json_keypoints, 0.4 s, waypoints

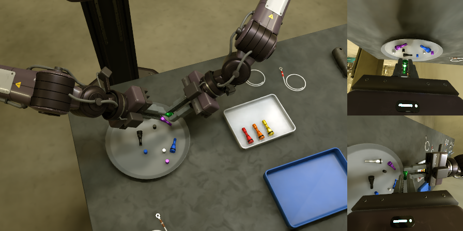R 440 32 98, -1 73 -68, -1 68 73, 9. L 439 72 69, 0 -77 -64, 100 0 0, 15. Base. Camera 837 -70 824, -45 17 -88, 32 95 1
{"right": {"points": [441.4, -56.3, 179.3, 440.0, 21.7, 87.0, 439.6, 41.4, 108.1]}, "left": {"points": [439.6, 164.5, 145.9, 456.8, 72.4, 68.9, 422.2, 72.5, 68.8]}, "base": [0.0, 0.0, 0.000]}

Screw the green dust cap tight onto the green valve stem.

{"right": {"points": [441.1, -57.0, 178.6, 435.8, 16.6, 81.4, 443.7, 45.9, 113.1]}, "left": {"points": [439.5, 164.3, 145.7, 449.4, 72.4, 68.6, 429.4, 72.5, 68.5]}, "base": [0.1, 0.0, 0.000]}
